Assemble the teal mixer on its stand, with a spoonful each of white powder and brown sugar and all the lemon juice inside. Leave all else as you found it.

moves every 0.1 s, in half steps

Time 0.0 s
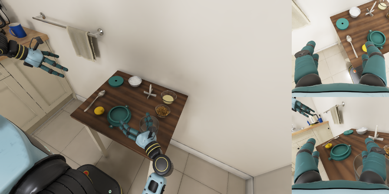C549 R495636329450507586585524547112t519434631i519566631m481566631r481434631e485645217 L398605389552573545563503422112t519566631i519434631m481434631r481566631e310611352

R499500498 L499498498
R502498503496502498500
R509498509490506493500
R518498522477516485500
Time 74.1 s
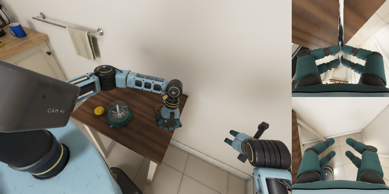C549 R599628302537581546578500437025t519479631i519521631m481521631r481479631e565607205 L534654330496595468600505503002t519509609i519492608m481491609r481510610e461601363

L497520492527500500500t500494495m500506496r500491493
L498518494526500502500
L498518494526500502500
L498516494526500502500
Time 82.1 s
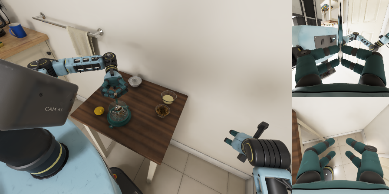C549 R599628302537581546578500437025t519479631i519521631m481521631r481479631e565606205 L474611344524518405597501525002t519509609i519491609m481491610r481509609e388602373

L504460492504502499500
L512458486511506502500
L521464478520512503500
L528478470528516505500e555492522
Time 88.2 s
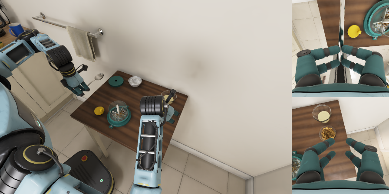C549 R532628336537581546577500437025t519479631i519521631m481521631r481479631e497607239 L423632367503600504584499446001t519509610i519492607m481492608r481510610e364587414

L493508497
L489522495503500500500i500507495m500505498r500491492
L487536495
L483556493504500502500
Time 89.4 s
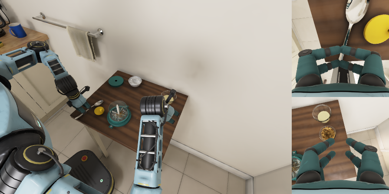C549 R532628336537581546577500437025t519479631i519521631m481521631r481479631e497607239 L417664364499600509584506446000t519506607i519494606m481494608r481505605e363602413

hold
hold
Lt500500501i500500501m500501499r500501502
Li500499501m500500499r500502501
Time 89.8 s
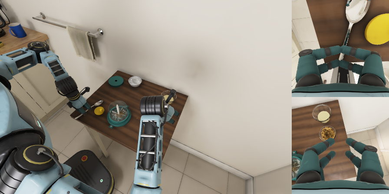C549 R532628336537581546577500437025t519479631i519521631m481521631r481479631e497607239 L417665364499600509584505446000t519507609i519494608m481493609r481506607e363603413

Lr500502501
L496502498500502500500t500502499i500498500m500499499r500503501
L494504495499506498500t500508500i500492501m500493501r500508502
L489508488496514498500t500513500i500487501m500488501r500513502
L487512482495524496500t500512500i500487501m500488501r500512501
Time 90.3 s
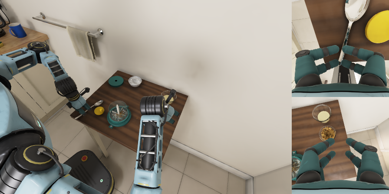C549 R532628336537581546577500437025t519479631i519521631m481521631r481479631e497607239 L416666363500600508582505443010t519513609i519488609m481488609r481512609e363603413

L484516477495530496500
L484520477495530496500t500503500i500496500
L485520482495524496500i500499500
L488520486496518498500
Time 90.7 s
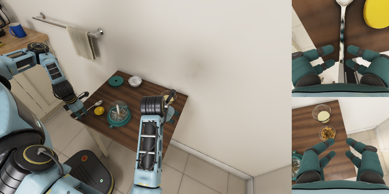C549 R532628336537581546577500437025t519479631i519521631m481521631r481479631e497607239 L414669360503600505571501430025t519521609i519479609m481480609r481520609e361605413

L491520491
L495518496
L497514500t500499500
hold
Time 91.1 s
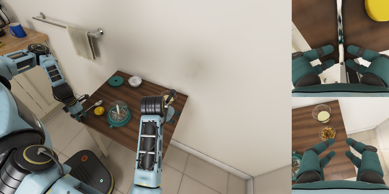C549 R532628336537581546577500437025t519479631i519521631m481521631r481479631e497607239 L413672359503600504568500427025t519521609i519479609m481480609r481520609e361606413

L497504500
Lt500498500i500502500m500502500r500498500
Lt500495500i500505500m500505500r500496500
Li500505500r500496501
Lt500495500i500505500m500504501r500496501
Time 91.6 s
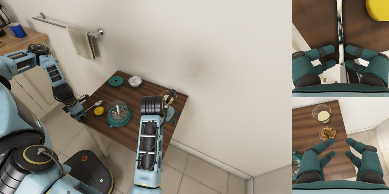C549 R532628336537581546577500437025t519479631i519521631m481521631r481479631e497607239 L413673359503600503568500427017t519516609i519483609m481483608r481518608e361606413

Lt500495500i500505500m500504501r500496501
L498502501t500495500i500505500m500504501r500496501
Lt500495500i500505500m500504501r500496501
Lt500495500i500505500m500504501r500496501
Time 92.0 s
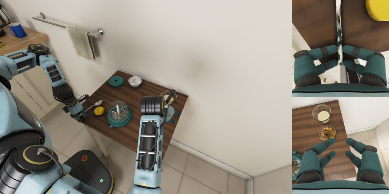C549 R532628336537581546577500437025t519479631i519521631m481521631r481479631e497607239 L413673359503600503568500427007t519511609i519488609m481487608r481513608e361606413

Lt500501500i500500499m500504501r500496501
Lt500501500m500504501r500496501
Li500500499m500505500r500501500
Lt500498499i500503499m500501499r500499499
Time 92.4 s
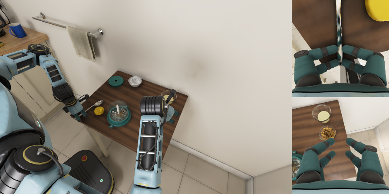C549 R532628336537581546577500437025t519479631i519521631m481521631r481479631e497607240 L413673359503600504568500427007t519511609i519488609m481491609r481510609e361606413

Lt500496498i500505498m500503498r500497498
Li500505497m500503497r500495497
L499500498
L500498503499498498500i500503499m500503498r500497499
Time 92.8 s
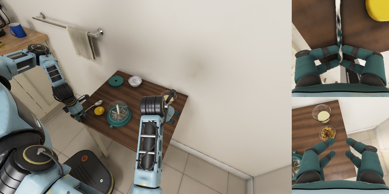C549 R532628336537581546577500437025t519479631i519521631m481521631r481479631e497607240 L413673359503600504568500427003t519509609i519490607m481490609r481509607e361606413

L502494506499494498500
L506492513500486500500i500503499m500504497
L510492517500478500500t500497498m500505496r500498499
L513496522500472500500i500504497m500506495r500497498
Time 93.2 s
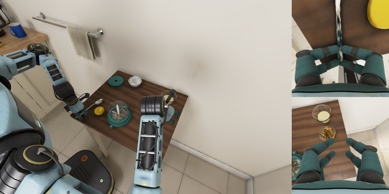C549 R532628336537581546577500437025t519479631i519521631m481521631r481479631e497607239 L414672360503600503573500432002t519508608i519490608m481491609r481509608e360606413

L516498526502468499500i500505497r500496498
L515500524502470499500t500498499i500506496m500503498r500495498
L512502521502476499500m500502500r500496498
L508504514500484500500
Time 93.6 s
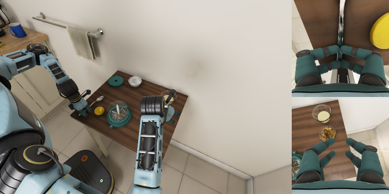C549 R532628336537581546577500437025t519479631i519521631m481521631r481479631e497607239 L417672365503600505584500446001t519507607i519490609m481494606r481507607e359606413

Lt500498500
L501502502500496500500t500499500i500503498m500501499r500499499
Lt500501500i500499500m500499499r500501500
Lt500503500i500497500m500497500r500503500
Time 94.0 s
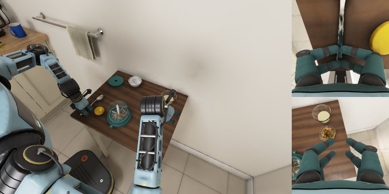C549 R532628336537581546577500437025t519479631i519521631m481521631r481479631e497607239 L418672366503600505586500449001t519507608i519490609m481494606r481508608e360606413

L497502500t500505500i500495500m500495500r500505500
Lt500512500i500489500m500489501r500511500
Lt500510501i500491500m500489502r500510501
Li500494500m500491502r500508501
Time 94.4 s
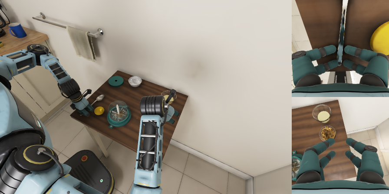C549 R532628336537581546577500437025t519479631i519521631m481521631r481479631e497607239 L418672366503600505586500449019t519517608i519482609m481486607r481516608e359607413

Lt500503501m500494502
hold
hold
hold
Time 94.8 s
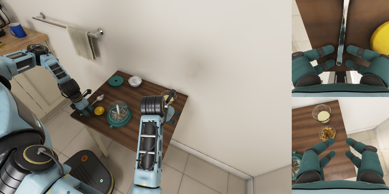C549 R532628336537581546577500437025t519479631i519521631m481521631r481479631e497607239 L418672366503600505586500449024t519520609i519480609m481480609r481520609e359607413

R500500510502498499500 L497494500
R503504525502494499500t500494500i500506500m500506500r500494500 L498486501
R509512547503488498500t500482500i500518500m500518500r500482500 L502470506503504498500
R514518568505482497500t500471500i500530500m500529500r500471500 L506456515507510495500
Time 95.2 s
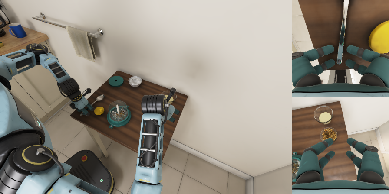C549 R533629340536580548579500439036t519473631i519526631m481526631r481474631e498610243 L418670366503600505586500449024t519520609i519480609m481480609r481520609e359606413

R521524593507476495500t500464500i500537500m500537500r500463500 L513440532511518492500
R524530610508472494500t500472500i500532499m500532499r500468499 L521428547515526487500
R524536620510470493500t500482500m500521499r500479499 L527420562522536482500
R525538622510468493500 L532414573525544477500
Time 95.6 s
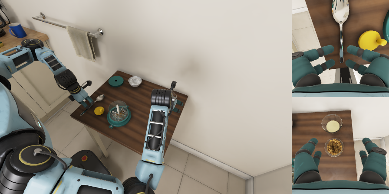C549 R537634358530577556588501453109t519437631i519562632m481562632r481438632e499617258 L422658373511599513578499437024t519520609i519480609m481480609r481520609e356599415

R525542619511468495500t500497500 L535412581528546473500
R526544616511470495500 L536412582525548470500
R521546603511472495500 L536412585524548468500e422462497
R517544586511476495500 L534414583521548468500
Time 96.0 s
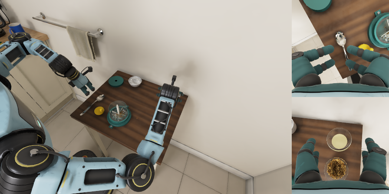C549 R542642379519574565595501470112t519434631i519566631m481566631r481434631e498620276 L429643388533592521556499417024t519520609i519480609m481480609r481520609e345591415

R513536560508482494500 L531420576518544470500
R508526536505490497500 L526432565515538472500
R504516517503494498500 L519450548511528478500
L513466532508518484500
